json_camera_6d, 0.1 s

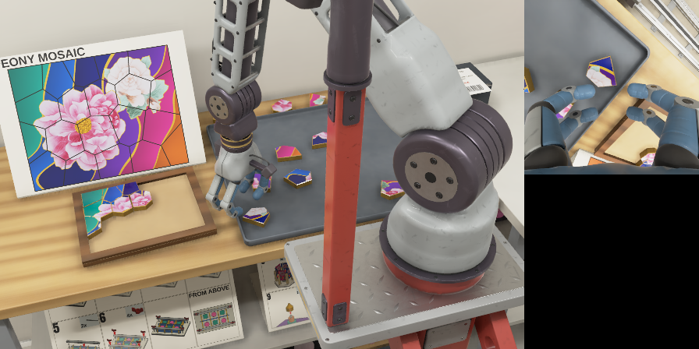R -43 59 1297, 3 78 63, -62 51 -59, 40, tips 18 -28 131, 18 28 131, -18 28 131, -18 -28 130. Base. Camera 903, -4 -78 -63
{"arm": {"position": [-0.043, 0.059, 1.297], "rotation": [0.783, 0.372, -0.499, -0.621, 0.510, -0.595], "gripper": 0.040, "thumb": [0.018, -0.028, 0.131], "index": [0.018, 0.028, 0.131], "middle": [-0.018, 0.028, 0.131], "ring": [-0.018, -0.028, 0.130]}, "base": [0.000, 0.000, 0.000]}

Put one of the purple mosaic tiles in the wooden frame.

{"arm": {"position": [-0.014, 0.067, 1.296], "rotation": [0.874, 0.276, -0.399, -0.484, 0.565, -0.669], "gripper": 0.040, "thumb": [0.018, -0.028, 0.131], "index": [0.018, 0.029, 0.131], "middle": [-0.018, 0.028, 0.131], "ring": [-0.018, -0.028, 0.130]}, "base": [0.000, 0.000, 0.000]}
